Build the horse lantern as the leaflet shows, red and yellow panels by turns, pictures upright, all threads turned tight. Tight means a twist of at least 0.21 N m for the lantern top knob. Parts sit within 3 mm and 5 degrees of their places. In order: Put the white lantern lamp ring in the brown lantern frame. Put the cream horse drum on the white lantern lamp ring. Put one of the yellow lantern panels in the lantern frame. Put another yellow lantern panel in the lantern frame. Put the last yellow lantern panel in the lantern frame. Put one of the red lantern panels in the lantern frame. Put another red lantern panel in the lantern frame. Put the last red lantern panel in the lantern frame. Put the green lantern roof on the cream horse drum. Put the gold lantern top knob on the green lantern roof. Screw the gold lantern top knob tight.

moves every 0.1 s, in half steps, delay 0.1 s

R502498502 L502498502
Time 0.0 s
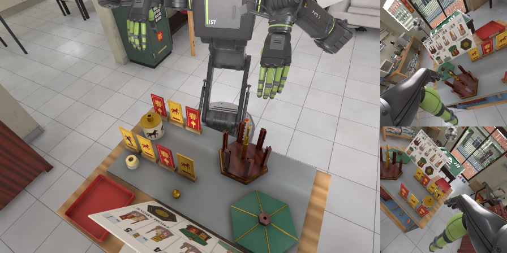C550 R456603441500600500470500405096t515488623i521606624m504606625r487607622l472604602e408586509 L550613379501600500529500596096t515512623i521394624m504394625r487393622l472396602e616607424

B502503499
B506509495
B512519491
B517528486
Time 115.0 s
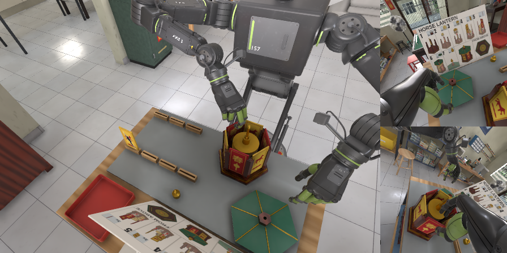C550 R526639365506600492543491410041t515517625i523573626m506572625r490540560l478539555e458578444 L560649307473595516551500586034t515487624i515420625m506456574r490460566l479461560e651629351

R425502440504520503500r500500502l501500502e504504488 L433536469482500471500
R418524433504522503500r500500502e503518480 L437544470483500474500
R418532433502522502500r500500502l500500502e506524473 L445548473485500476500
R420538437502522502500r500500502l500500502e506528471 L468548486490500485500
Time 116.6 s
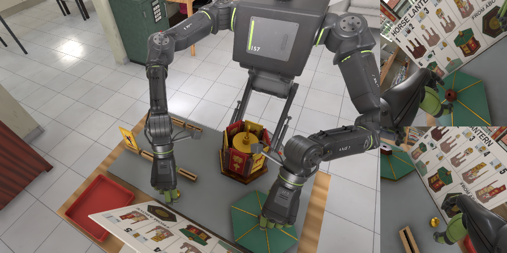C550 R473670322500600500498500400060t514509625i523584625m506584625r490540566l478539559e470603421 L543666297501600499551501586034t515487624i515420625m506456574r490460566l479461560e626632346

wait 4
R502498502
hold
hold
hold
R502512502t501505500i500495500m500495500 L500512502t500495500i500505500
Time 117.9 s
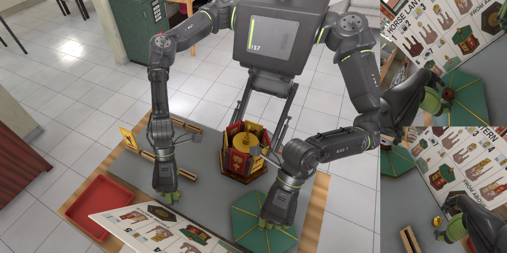C550 R474675322500600499497499400051t515513625i523579625m506579625r490540566l478539559e471605420 L543671297501600499551501586027t515482624i515425625m506456574r490460566l479461560e626634347

R502520502t500504500i500495500m500495500 Lt500496500i500504500
R502510502t500504500i500495500m500495500 Lt500496500i500504500
Rt500504500i500496500m500495500 Lt500496500i500504500
Rt500504500i500496500m500495500 Lt500496500i500504500
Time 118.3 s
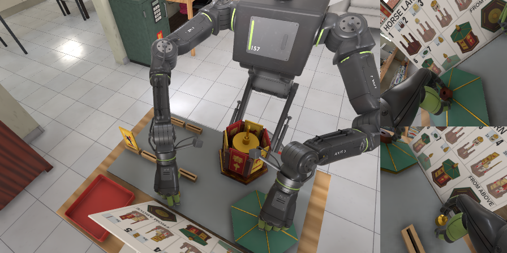C550 R474680322500600500498500400041t515518625i523573625m506573625r490540566l478539559e472608419 L543673297501600499551501586020t515478624i515429625m506456574r490460566l479461560e626635347

Rt500505500i500496500m500495500 Lt500495500i500504500
Rt500505500i500496500m500495500 Lt500499500i500501500
Rt500505500i500496500m500495500 Lt500493498i501507498m500500499r500500499l500500499
Rt500505500i500496500m500495500 Lt501487496i502513496m500500497r500500497l500500497
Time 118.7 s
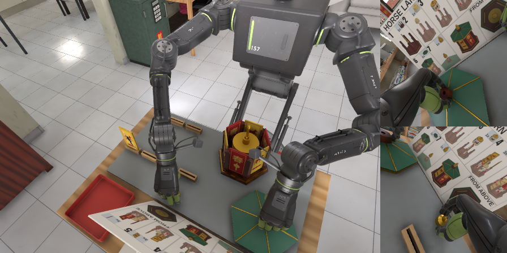C550 R474680322500600499497499400029t515523625i523568625m506567625r490540566l478539559e472608419 L543673297501600499551501586017t515476625i515431626m506456574r490460566l479461560e626635347

Rt500505500i500496500m500495500 Lt501483495i502516495l501500497
Rt499500500i500496500m500499500 Lm500500497r500500497
R501494504i500495500m500500499 Lt501483496i502515496m500500497r500500497l501499498
R503470510501500494500t500507498i500499499m500497498 Lm500500497l500500498
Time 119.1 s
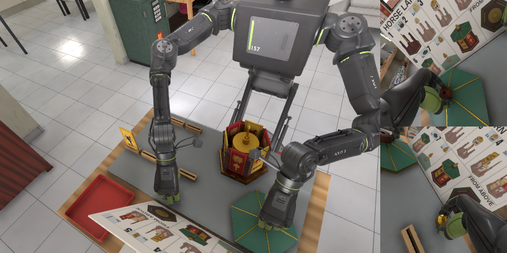C550 R474680322500600499497499400024t515525625i523564626m506563626r490540566l478539559e472608419 L543673297501600499551500586015t515474624i515433625m506456571r490460563l479461557e626635347

R505440521500500488500t501515497i500497499m500494498r500501498l501500498 L502492502m500500497r500500497l500500498
R507424535499500478500t502518496i499496498m500493498r500500497 L502464502m500500497r500500497l500500498
R512426548498500467500t502515496i499494498l501500497 L499432504
R513430554499500462500t501515496i499492498m499490497r500500497 L499404504t501484496m500500497r500499498l500499498
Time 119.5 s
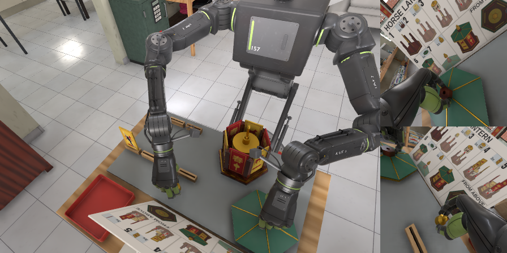C550 R475670326509600499497500400021t515528624i524564625m507564626r490540564l479539558e466604425 L543671297501600499551500586015t515474624i516432625m506456567r490460560l479460554e626634347

R513434554499498462500t501516495m499490496r500500497l500500498e465496554 L499392508e491478493
R513440554499498462500t501517495i498491497m499490496r500500497l500500498e469498552 L498388516e484450482
R515444554501500462500r500500497l500501498 L496394528t502484496m500499498r500499499l500499498e486444482
R515448554501500462500l500501498 L498398542e486450486
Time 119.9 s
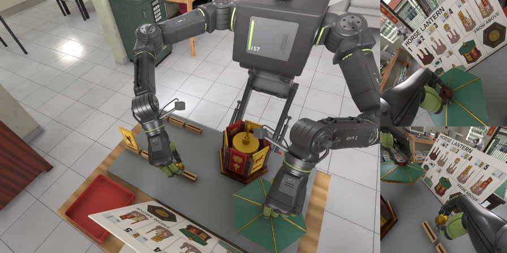C550 R479656337536593498498499400020t516528624i524563625m506563626r490540561l479539555e457602438 L543649299500600499551501586015t515474624i516432625m506456564r490459558l478459552e624626344

R515456552501500462500r500501497l500501498 L494406560e479462491
R512474546500500468500 L493414570502498500500r499499499e475466493
R510490534499498474500 L492422580e473468494
R508500519t500514496i499493498m500491496r500501499l500501499 L492436588e476466495
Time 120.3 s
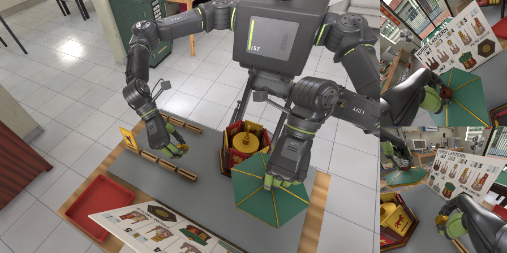C550 R482647348559581498497500400020t516528624i523563625m505563625r490541557l479541552e452604449 L541629310500600499550501587015t516474624i516432625m506455563r490458557l478458551e620617342

R503498506t500512497i500494498m501493497 L492442594e483448494
R502496502500500498500r499501499l500501499 L491452600e487436494
Rr499501499 L492460604e484428496
Ri499495499 L490474606500498500500e486428500
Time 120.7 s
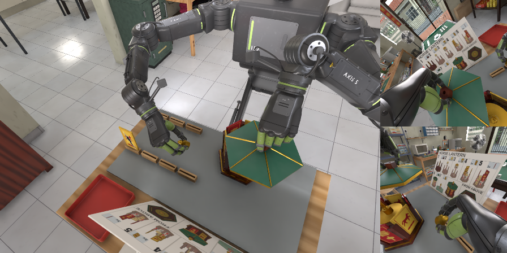C550 R483647350564576499498500400021t516527624i524563625m506563625r490542557l478542551e452606451 L539617329500600499550501587015t516474624i516432625m506455563r490458556l478458551e617607340

L490490604e479430505
L494516580e489452505
L497536552e499468504
L501532524e506478503
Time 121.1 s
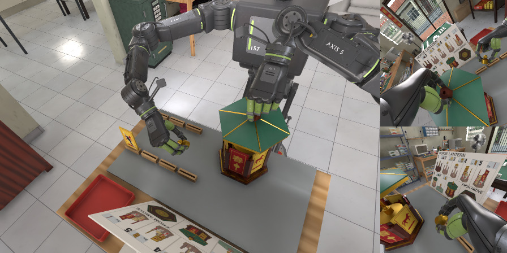C550 R483647350565576499498500400021t516527624i524563625m507563625r490542556l478542551e452606451 L536615350500600498549502587015t516474624i516432625m506455563r490458556l478458551e614593341

L503516508e506490501
L502504502e506490501
L502502500e504488503
L502498500e504494501
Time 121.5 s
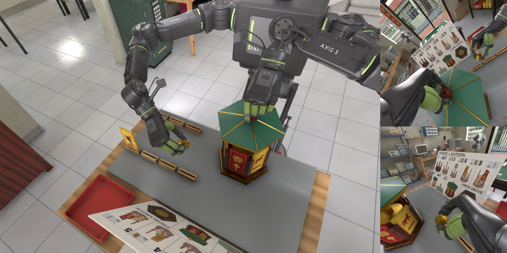C550 R483647350565576499498500400021t516527624i524563625m507563625r490542556l478542551e452606451 L536620353500600499549501587015t516474624i516432625m506455563r490458556l478458551e615589341

Le502498500
hold
hold
hold
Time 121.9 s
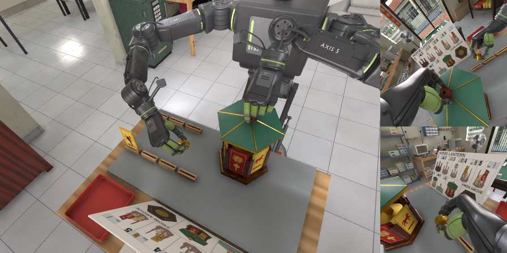C550 R483647350565576499498500400021t516527624i524563625m507563625r490542556l478542551e452606451 L536621353500600499549501587015t516474624i516432625m506455563r490458556l478458551e616588341

hold
R504498501
R506498501 L504496501
hold
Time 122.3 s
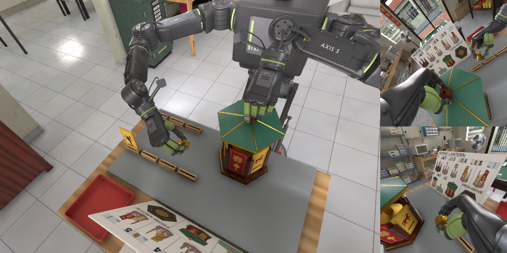C550 R483647350565576499498500400021t516527624i524563625m507563625r490542556l478542551e452606451 L536621353500600499549501587015t516474624i516432625m506455563r490458556l478458551e616588341

L504498501
hold
hold
L502502502500500498500
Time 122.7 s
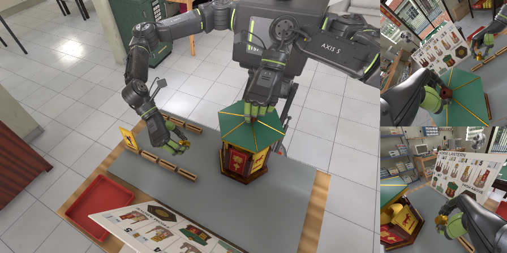C550 R484647350565576499498500400021t516527624i524563625m507563625r490542556l478542551e452606451 L536621353500600499549501587015t516474624i516432625m506455563r490458556l478458551e616588341

L502508502498500498500
L502508502
L502504502
L504504503
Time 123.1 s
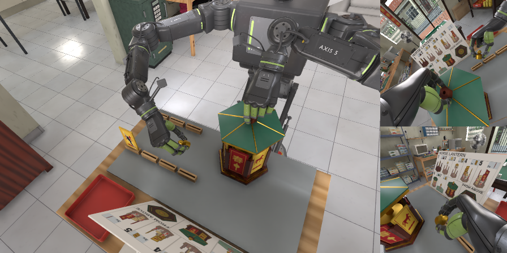C550 R483647350565576499498500400021t516527624i524563625m507563625r490542556l478542551e452606451 L536622353501600499549501587015t516474624i516432625m506455563r490458556l478458551e615589341

L504506503
L502506500
L502504500
hold
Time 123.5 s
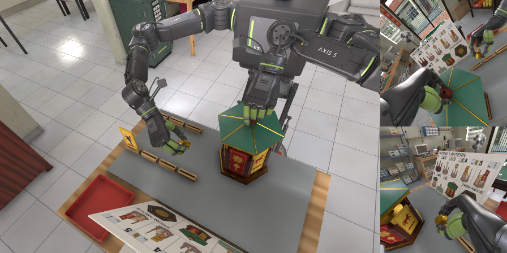C550 R484647350565576499498500400021t516527624i524563625m507563625r490542556l478542551e452606451 L536624353501600498549501587015t516474624i516432625m506455563r490458556l478458551e615590341

Rt501512497m499492496r500501500
hold
hold
L502520502
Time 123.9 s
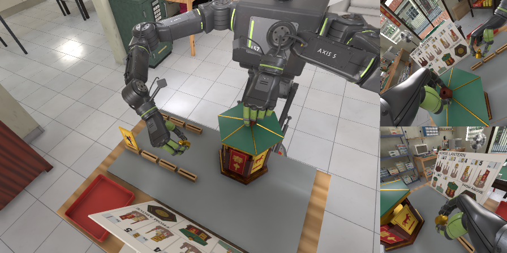C550 R483647350565576499498500400021t516527624i524563625m506563625r490543556l478542551e452606451 L536624353501600498549501587015t516474624i516432625m506455563r490458556l478458551e616590341

L502542502
R502498500 L504544501
L504534501
L502524502
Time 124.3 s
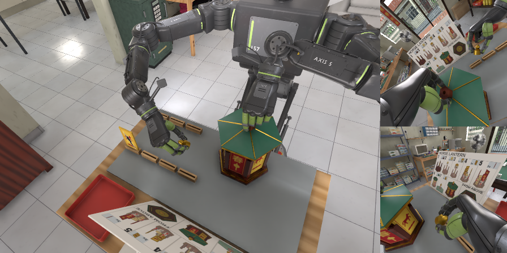C550 R483648350565576499498500400021t516527624i524563625m506562625r490543556l478542551e452606450 L536631353501600498549501587015t516474624i516432625m506455563r490458556l478458551e616594341

L502516502
L502510502
hold
hold
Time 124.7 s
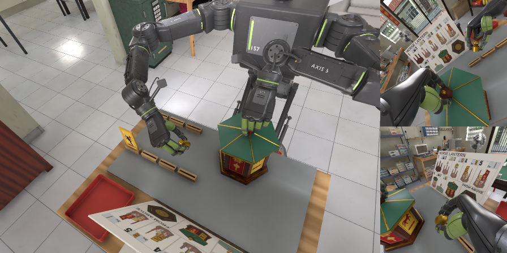C550 R483648350565576499498500400021t516527624i524563625m506562625r490543556l478542551e452606450 L536636353501600498549501587015t516474624i516432625m506455563r490458556l478458551e616597340

hold
R518472500499480508500 Lt501492498i501508498
R536450499496458516500 Lt501500500i500501500
R553444497493442519500t500513497i498493498m500492497 Lt500502500i500498500
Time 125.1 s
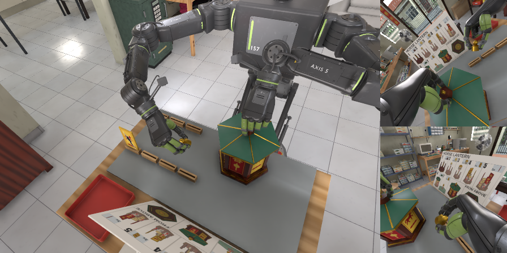C550 R486644350562579505508500400021t516527624i524563625m506562625r490543556l478542551e453606449 L536636353501600498549501587016t516474624i516432625m506455563r490458556l478458551e616597340

R563450500493432521500 L504490501t500504500i500496500
R566454501489426523500 L504466501502500502500t499510500i500491500m500501503r500501502l500501501
R566460503485424520500t499512497i499494498m500493498e551472418 L508448499503500506500i500491500m500501506r501503503l501502505
R566464503484424518500e554472424 L523462491513500524500i500495500r500501506l500501504e564502500
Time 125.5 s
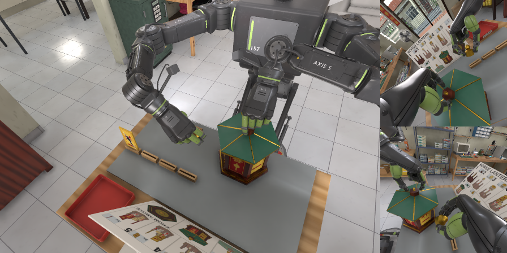C550 R498634350540588525556498417021t516527625i523563625m506562625r490543556l478542551e460601434 L536632353500600499549501587026t515481624i516425625m506456564r490459557l478459551e616595340

R566466505482426516500e558476431 L539486481525500542500t500502500m500500506l501502504e619534502
R566466505478426513500m500493497e557478437 L548502474530500550500i499500500m500500506r500501503l500501504
R566472507477426509500e555482447 L548514476531500553500r500500502l501501504
R563474508475426505500e555484451 L543516477531500553500r500500502
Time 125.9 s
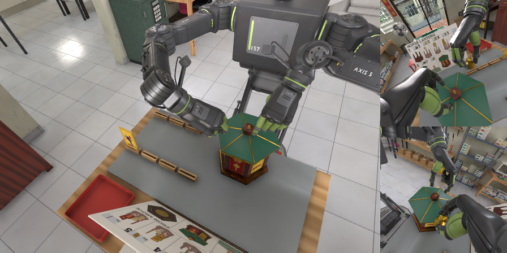C550 R511628351514595527592498460021t515527625i523563625m506562625r490543556l478542551e471596420 L543629349470594516549501587031t515485624i515422625m506457572r490460563l478461557e637601342

R559476510475426503500e559486451 L541520479529500552500r500500502
R557478510476426499500e560488455 L541524479529500552500r500500502l500500501
R555482509476426495500e560492459 L539528481530500548500
R555484509475426491500e555492467 L533526482523500541500
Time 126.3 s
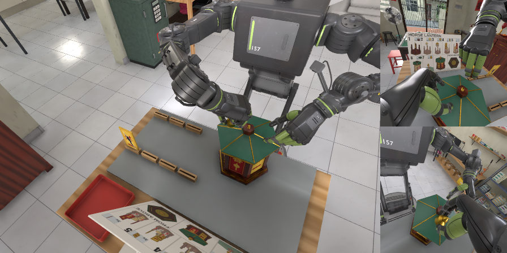C550 R524624352502599513599496516021t515527625i523563625m506562625r490543556l478542551e483592410 L551633345438571534549500587031t515485624i515422625m506456574r490460565l479461559e666611354

R553492509477428489500e554494471 L522528489516500530500
R545508510483438490500t500514497m500492497e548494474 L511516495510500517500
R533520508489452491500t500513497m500493497e534496486
R517520506493472493500e519496490 L498498502
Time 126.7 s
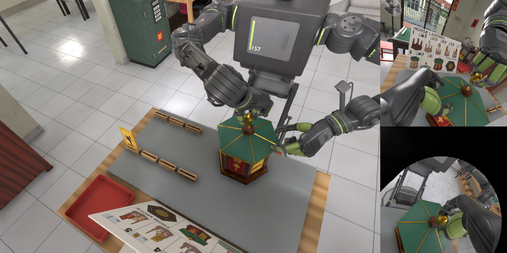C550 R535624353506600500579496562021t515527625i523563625m506562625r490543556l478542551e493591405 L555638342426554541549501587031t515485624i515422625m506456574r490460565l478461560e676611362

R505512505e506498497
R499506504e502500498
Re502498500
hold
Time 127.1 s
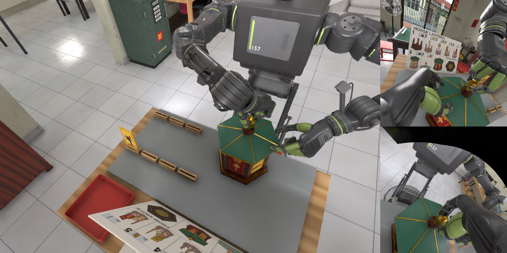C550 R536627353508600498573495568021t515527625i523563625m506562625r490543556l478542551e495590404 L555637342426554541549500587031t515485624i515422625m506456574r490460565l478461560e676611362

hold
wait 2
R497498504
R495498505 L495498505
hold
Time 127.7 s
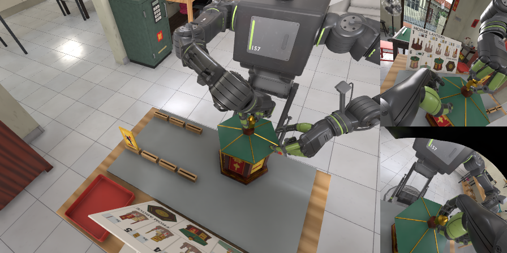C550 R536627353508600498574495568021t515527625i523563625m506562625r490543556l478542551e495590404 L555638342426554541549500587031t515485624i515422625m506456574r490460565l478461560e676611362

hold
hold
R497500504 Lt500489500i500511500
R495504505498500500500 Lt500488500i500512500
R495506505 Lt500488500i501512500
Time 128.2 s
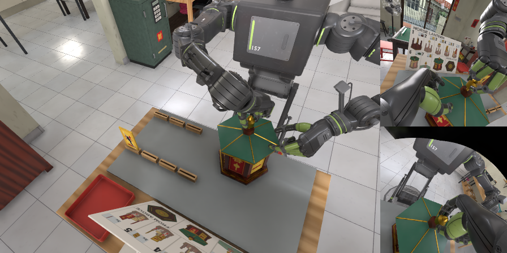C550 R536627353508600498574495568021t515527625i523563625m506562625r490543556l478542551e494590404 L555638343426554541549500587028t515483625i515424625m506456574r490460565l478461560e676611362

R499508504 Lt500498499i501503499
R499510504 Lt500493498i501508498m500500499r500500499l500499499
R499510504 Lt500499500i500501500m500500501r500500501l501500500
R500510502t501515496m500492497 Lt500494499i500506499m500500499r500500499l501500499
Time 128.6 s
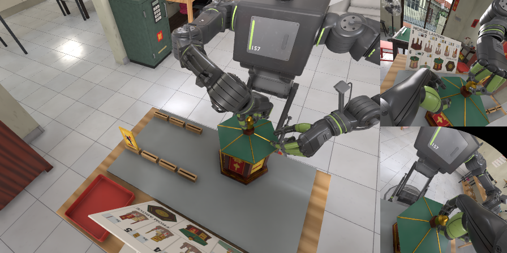C550 R535629354508600497574496568020t515527625i523562625m506562624r490543556l478542551e493591405 L555638343427554541549500587012t515473624i516435624m507456574r490460565l478461559e676611362

R500508502500506500500t501517495i499493498 Lt501490497i501510497m500500497r500500497l501500497
R497504504500530500500t502518495m500492497 Lt500500501i500499500m500500501r500500501l500500501
R497498504500560500500t502517495e436500538 Lt500497500i500502500m499500500r500499500l500499500
R497498506500586500500i499492498 Lt499504502i499495502m500500502r500500502l500500502
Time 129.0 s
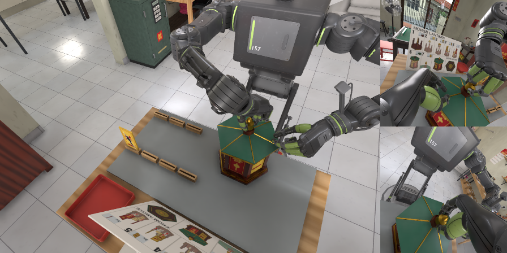C550 R536631353508600497579496561019t514528624i523563625m506562625r490543556l478542551e490592406 L555638342426554541549500587000t516465622i516443623m507456572r490460564l479461558e676611362

R497498506500604500500e412482569 L497496506t500495498i500505499m500500499r500499499l500500499
R497498504498610500500 Lt500503501i499496501m500500501r500500501l500500501
R499498504498608500500t504516496m499490496
R499498504498598498500e468428558 Ll500500501
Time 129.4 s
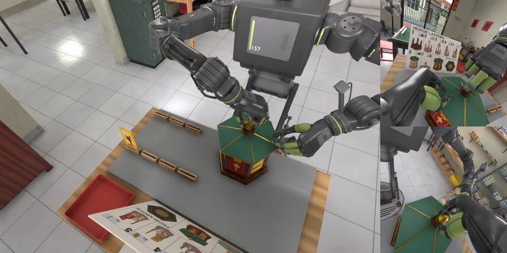C550 R535631353503600492600497494019t514529624i524564625m507562625r490543556l478542551e472589420 L555637343426554541549500587001t515465623i516442624m506457573r490460565l479461559e676611362

R499498504500588498500
R499498504500580498500e518400535 Lt500501500
R499498504498572500500
R499498504500566500500
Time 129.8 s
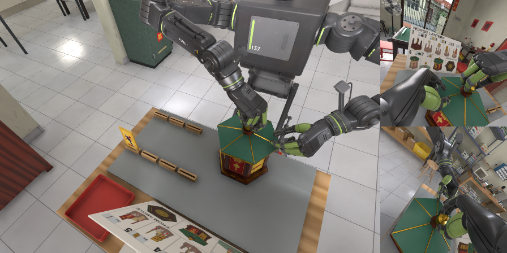C550 R535630353498600492574496433019t515529624i524564625m506562625r490543556l478542551e470571430 L555638343427554541549500587007t515469624i515437625m506456574r490460566l478461560e676611362

R499500504500564500500e578400508
R497500504500566502500e580416503
R499498506500568502500e558456491
R499498504500568502500e529492480
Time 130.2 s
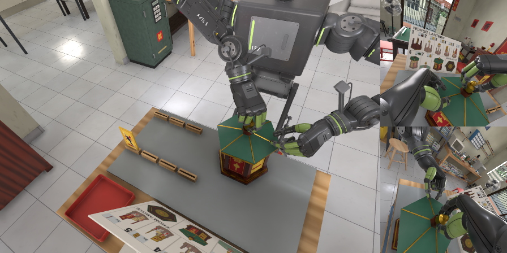C550 R535630352495600493535495406019t515529624i524564625m506562625r490543556l478542551e484551432 L555637343426554541549500587008t515469624i515437625m506456574r490460566l478461560e676611362

R497498504500578500500e525514463
R497496504500594500500
R500496502500606502500t501515496i498490497m500490495
R500496502499610504500t500512496i498491497m500492496e584512441
